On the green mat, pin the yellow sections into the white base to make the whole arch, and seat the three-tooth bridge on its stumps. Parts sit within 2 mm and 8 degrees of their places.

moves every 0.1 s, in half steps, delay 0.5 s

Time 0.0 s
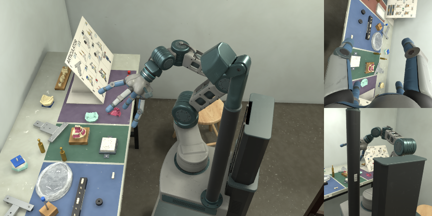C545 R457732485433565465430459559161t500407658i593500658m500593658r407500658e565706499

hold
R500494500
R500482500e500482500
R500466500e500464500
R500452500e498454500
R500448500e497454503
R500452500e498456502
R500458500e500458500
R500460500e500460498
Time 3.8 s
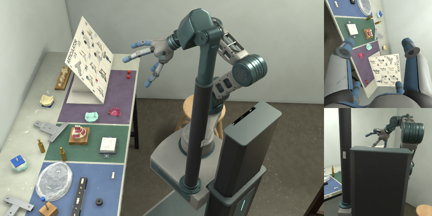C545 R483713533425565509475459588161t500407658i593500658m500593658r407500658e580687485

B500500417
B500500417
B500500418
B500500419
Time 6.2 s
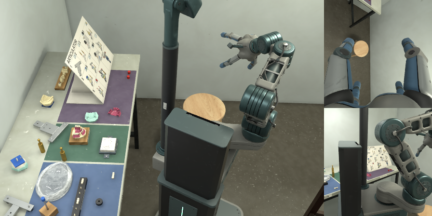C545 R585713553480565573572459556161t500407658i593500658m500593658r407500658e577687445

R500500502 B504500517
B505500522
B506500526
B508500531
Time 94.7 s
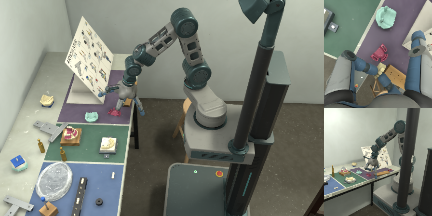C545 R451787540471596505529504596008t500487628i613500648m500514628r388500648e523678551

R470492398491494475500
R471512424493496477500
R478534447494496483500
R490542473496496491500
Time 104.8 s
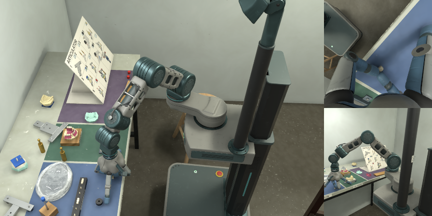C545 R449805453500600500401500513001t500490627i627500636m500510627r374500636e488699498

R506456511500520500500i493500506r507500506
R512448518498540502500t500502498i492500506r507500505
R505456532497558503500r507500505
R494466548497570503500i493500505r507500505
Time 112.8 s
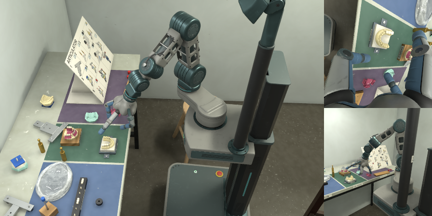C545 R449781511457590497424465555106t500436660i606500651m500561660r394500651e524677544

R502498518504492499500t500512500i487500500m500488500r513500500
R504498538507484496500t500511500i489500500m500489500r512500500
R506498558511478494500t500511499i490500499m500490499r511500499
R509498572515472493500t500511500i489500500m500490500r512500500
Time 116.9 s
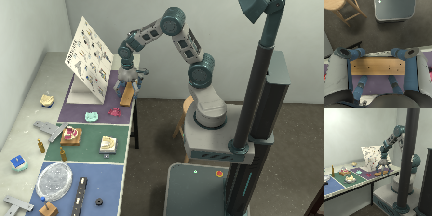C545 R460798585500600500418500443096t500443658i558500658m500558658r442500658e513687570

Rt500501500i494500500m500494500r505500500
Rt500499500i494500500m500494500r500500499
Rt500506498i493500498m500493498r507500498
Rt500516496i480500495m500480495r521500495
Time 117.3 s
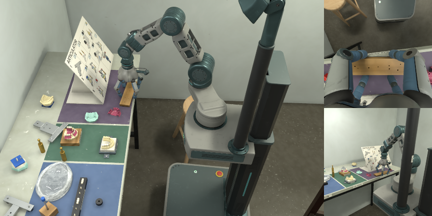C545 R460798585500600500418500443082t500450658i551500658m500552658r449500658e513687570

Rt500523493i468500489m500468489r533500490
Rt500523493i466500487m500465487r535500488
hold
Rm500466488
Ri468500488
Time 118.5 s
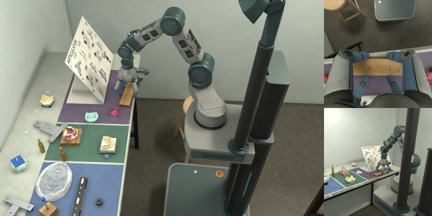C545 R460798585500600500418500443072t500455656i544500657m500546657r454500657e513687570

R498468500
R500480500
R500494500
hold
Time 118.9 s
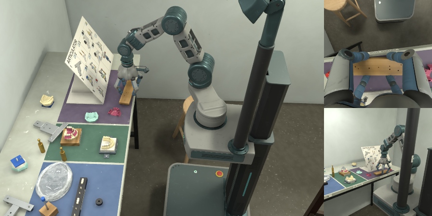C545 R460793585500600500418500443072t500455656i544500657m500546657r454500657e515685569

hold
R497484486500506500500
R495468468500514500500
R491462447500530500500
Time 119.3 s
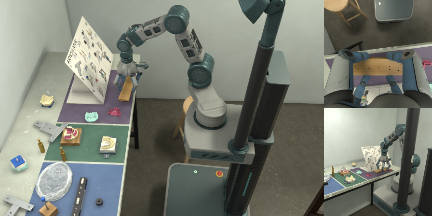C545 R459789585500600500418500443072t500455656i544500657m500546657r454500657e517684568

R487466431500544500500
R483474422500554500500
R482480416500560500500
R482484416500564498500m499466488
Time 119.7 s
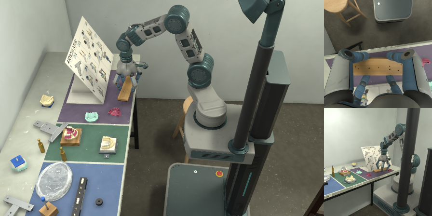C545 R459787583500600500416500446072t500455656i544500657m500546657r454500657e517683568

R482484416500564498500m499466488
R476486417498564500500m499466488e484500473
R470488420498564500500m499466488e478504474
R463490424500564500500m499466488e467506470
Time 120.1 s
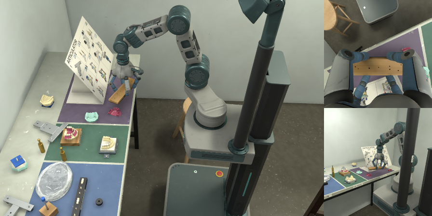C545 R456781568500600500403500477072t500455656i544500657m500546657r454500657e519680561

R458492427500564500500m498466488
R459492433500560500500t500521494m498466488
R463492441498554502500m498466488
R469494450498546502500m498466488
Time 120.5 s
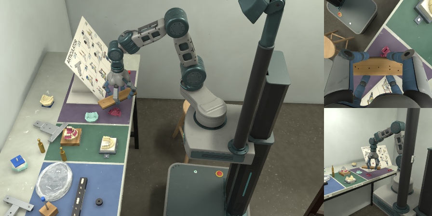C545 R450777548500600500405500530072t500455656i544500657m500546657r454500657e514680553

R472496457500538500500m498466488
R478496466500530500500i468499488m498466488r534499488
R484498475500522500500i468499488m498466488r534499488
R491498488498512502500i468499488m498466488r534499488
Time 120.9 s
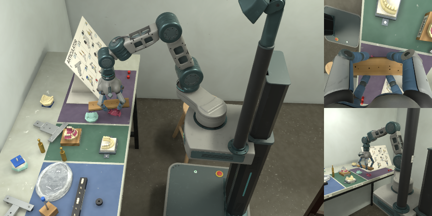C545 R442776536500600501424500564072t500455656i544500657m500546657r454500657e508681548

R497498497i468499488m498466488r534499488
Ri468499488m498466488r534499488
Ri468499488m498466488r534499488
Ri468499488m498466488r534499488 B501500500
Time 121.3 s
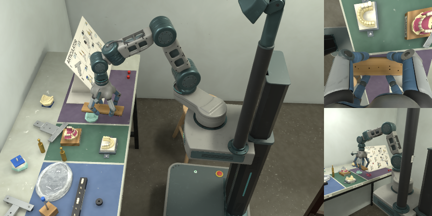C545 R436775526501600500445500583072t500455656i544500657m500546657r454500657e501682542

Ri468499488m498466488r534499488 B507500500
Ri468499488m498466488r534499488 B519500500
Ri468499488m498466488r534499488 B533500500
Ri468499488m498466488r534499488 B545500500
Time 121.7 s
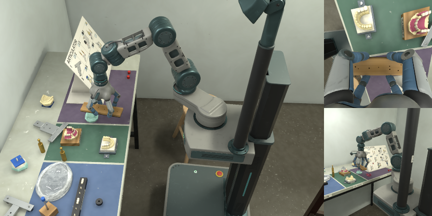C545 R436775526500600500446500584072t500455656i544500657m500546657r454500657e501682542

Ri468499488m498466488r534499488 B553500500
Ri468499488m498466488r534499488 B557500500
Ri468499488m498466488r534499488 B558500500
Ri468499488m498466488r534499488 B556500500
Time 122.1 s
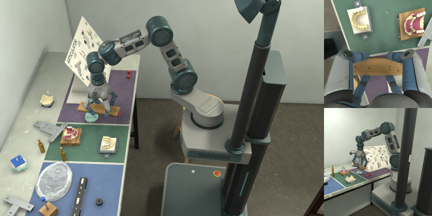C545 R428774527499600500446500584072t500455656i544500657m500546657r454500657e493682543

Ri468499488m497466488r534499488 B551500499
Ri468499488m497466488r534499488 B543500499
Ri468499488m497466488r534499488 B532500500
Ri468499488m497466488r534499488 B518500500
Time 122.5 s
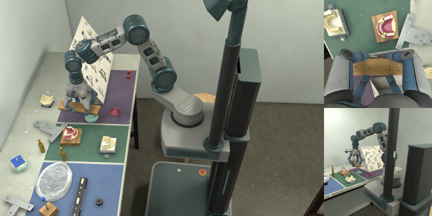C545 R406775529500600500446500584072t500455656i544500657m500546657r454500657e475682545

Ri468499488m497466488r534499488
Ri468499488m497466488r534499488
Ri468499488m497466488r534499488
Ri468499488m497466488r534499488
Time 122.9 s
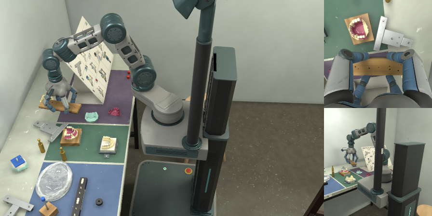C545 R384775532500600500446500584072t500455656i544500657m500546657r454500657e452682548

Ri468499488m497466488r534499488
Ri468499488m497466488r534499488
Ri468499488m497466488r534499488
Ri468499488m497466488r534499488
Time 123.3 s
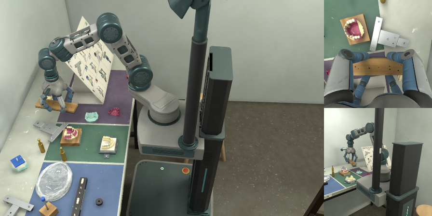C545 R382774533500600500446500584072t500455656i544500657m500546657r454500657e447682548

Ri468499488m497466488r534499488
Ri467499488m497466488r534499488
Ri468499488m497466488r534499488
R494500501500508500500i468499488m497466488r534499488
R486500503500518500500i468499488m497466488r534499488
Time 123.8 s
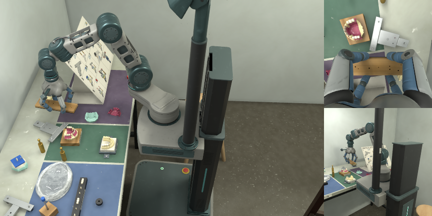C545 R382775533500600500446500584072t500455656i544500657m500546657r454500657e447682548

R476500503500530500500i468499488m497466488r534499488
R470498504500540500500i468499488m497466488r534499488
R462498506500548500500i468499488m497466488r534499488
R457500509500556500500i468499488m497466488r534499488
R456500514500558500500i468499488m497466488r534499488
R457500520500560500500i468499488m497466488r534499488
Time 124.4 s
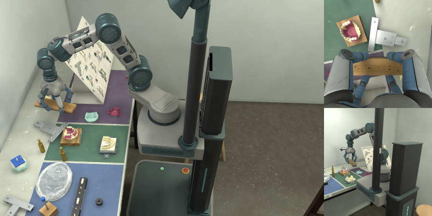C545 R379775533500600500457500590072t500455656i544500657m500546657r454500657e445683548

R465500536500560502500i468499488m497466488r534499488
R473502555500560502500i468499488m497466488r534499488
R481502572500560500500i468499488m497466488r534499488
R482502580500560500500i468499488m497466488r534499488
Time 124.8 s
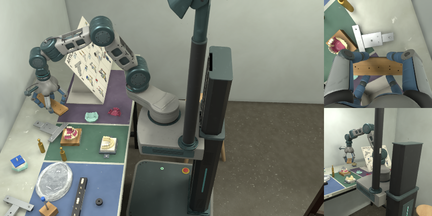C545 R372775535500600500490500599072t500455656i544500657m500546657r454500657e440685546

R486502587500552500500i468499488m496466488r534499488
R492504596502542500500i468499488m496466488r534499488
R498504603502530502500i468499488m496466488r534499488e498514547
R502506602500518502500i468499488m496466488r534499488
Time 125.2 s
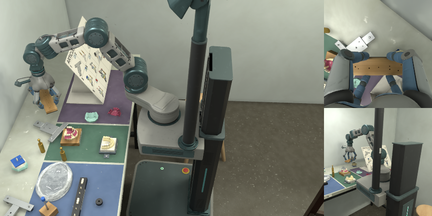C545 R365775544500600500534500594072t500455656i544500657m500546657r454500657e434687548

R506504601500512500500i468499488m496466488r534499488
R506506601500512500500i468499488m496466488r534499488
R505512599500510500500i468499488m496466488r534499488
R506516601500506502500i468499488m496466488r534499488
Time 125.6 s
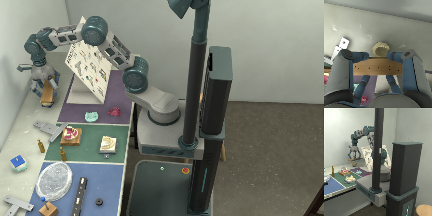C545 R363776563501600500565500576072t500455656i544500657m500546657r454500657e431690555

R506524593i468499488m496466488r534499488
R506534583i468499488m496466488r534499488
R505546562502500500500i468499488m496466488r534499488
R503556540i468499488m496466488r534499488
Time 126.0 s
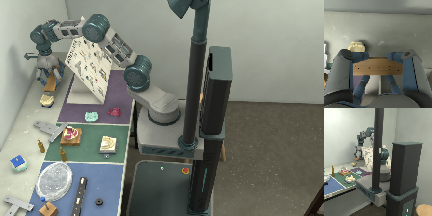C545 R364777585500600500573500569072t500455656i544500657m500546657r454500657e431693565

R500554520i468499488m496466488r534499488
R502548510i468499488m496466488r534499488
R503538503i468499488m496466488r534499488
R500526500i468499488m496466488r534499488
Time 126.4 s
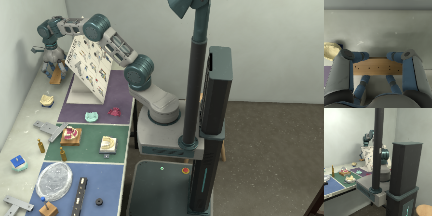C545 R366784604500600499574501568072t500455656i544500657m500546657r454500657e430698575

R500514498i468499488m496466488r534499488
Ri468499488m496466488r534499488
Rt500520495i468499488m496466488r534499488
Ri468499488m496466488r534499488
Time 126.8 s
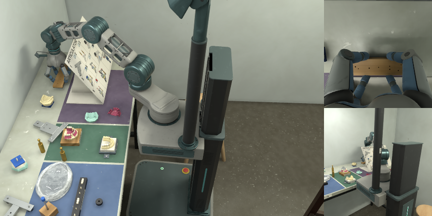C545 R366795608500600500574500568072t500455656i544500657m500546657r454500657e427704579

Ri468499488m496466488r534499488
R500502500i468499488m496466487r534499487
R500504500i468499488m496466487r534499487
R500506500i468499488m496466487r534499487
R500506500i468499488m496467488r534499488
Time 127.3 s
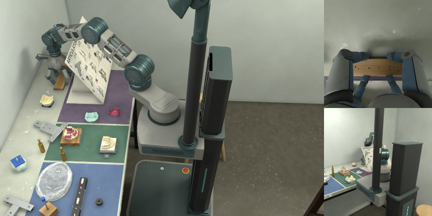C545 R366797608500600500574500568072t500455657i544500657m500546657r454500657e426705579

R500504500i468499488m496467488r534499488
R500500500i469499488m496467488r534499488
Ri468499488m496467488r534499487
Ri469499488m496467488r534499487
Ri469499488m496467488r534499487
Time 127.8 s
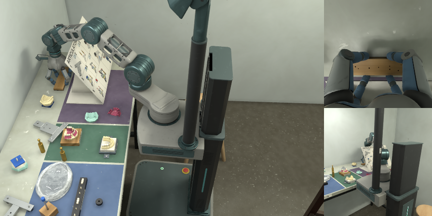C545 R366798608500600500574500568072t500455657i545500657m500546657r454500657e426705579

Ri469499488m496467488r534499487
Ri469498488m496467488r534499487
Rt500516496i476499492m497474492r526499492
Rt500505499i492500498m499491498r509500498
Rt500499500i501500500m500501500r499500500
Rt500497500i503500500m500503500r497500500
Rt500496500i504500500m500504500r496500500
Rt500487500i514500500m500513500r487500500
Rt500485500i515500500m500514500r486500500
Rt500491500i513500500m500509500r492500500
Rt500499500i503500500m500502500r498500500
Ri499500500m500499500r501500500
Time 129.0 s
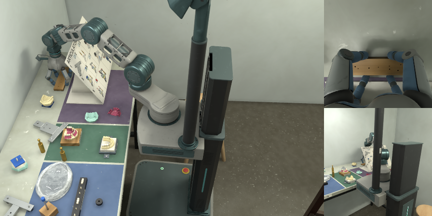C545 R366799608500600500574500568078t500452657i548500657m500549657r451500657e426705579

R500496500i497500500m500498500
R500484500
R500468498
R500446490
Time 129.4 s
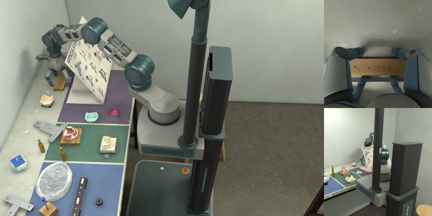C545 R366799608500600500574500568103t500439657i562500657m500561657r439500657e426705579

R499430478
R496424452
R495432428
R494448407
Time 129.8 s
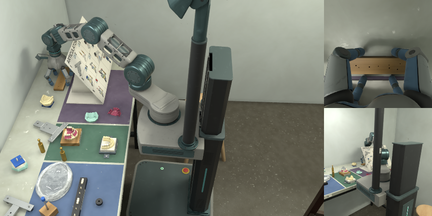C545 R366796608500600500574500568101t500440657i560500657m500560657r440500657e426705579

R494464397
R495478391
R495484391
R495486391e504486454
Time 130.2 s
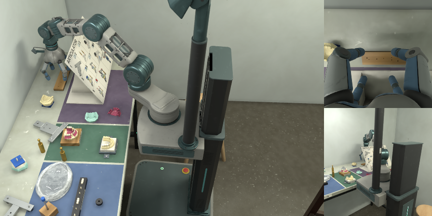C545 R365782601499600500574500568101t500440657i560500657m500560657r440500657e429698575

R497488390
R499488390
R501486389498500502500
R509482392498500509500
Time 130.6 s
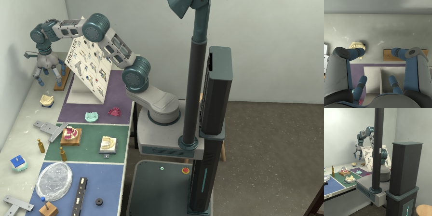C545 R364774576500600501574500568100t500440657i560500657m500560657r440500657e432690560

R518478396499500515500
R529476396500500518500
R533476399498500521500
R537478408497498523500
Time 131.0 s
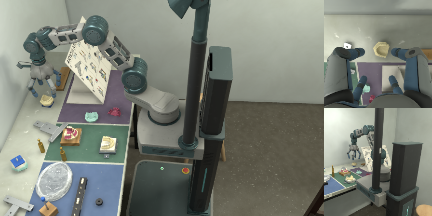C545 R363772555499600500574500567100t500440657i560500657m500560657r440500657e432688553

R540482422495498524500e567480500
R537486435494500522500
R530488449496500517500
R522492460496500511500
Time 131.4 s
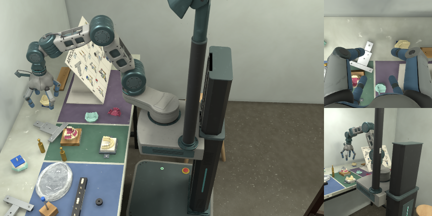C545 R367767530486599500573510567100t500440657i560500657m500560657r440500657e444680541

R516494472498500509500
R509498486
hold
hold
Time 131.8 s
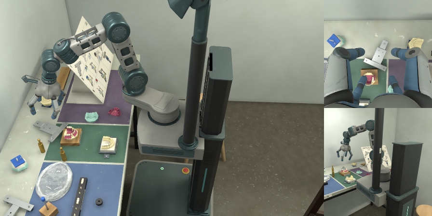C545 R374764517471596498571523567100t500440657i560500657m500560657r440500657e455677541

hold
hold
hold
hold
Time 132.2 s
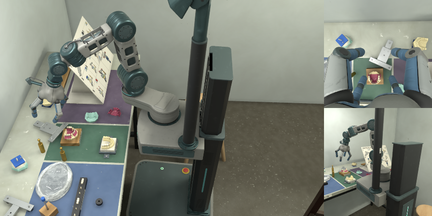C545 R376763511466594497569528567100t500440657i560500657m500560657r440500657e460676541

hold
hold
hold
hold
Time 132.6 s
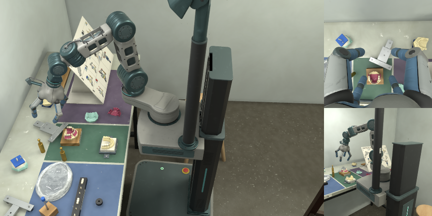C545 R376763511466594497569527567100t500440657i560500657m500560657r440500657e460676541

hold
hold
hold
hold
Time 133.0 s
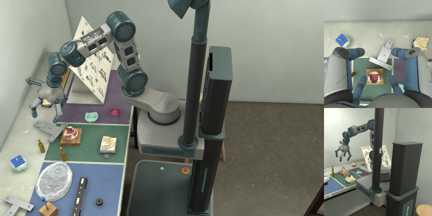C545 R376763511466594497569527567100t500440657i560500657m500560657r440500657e460676541

done
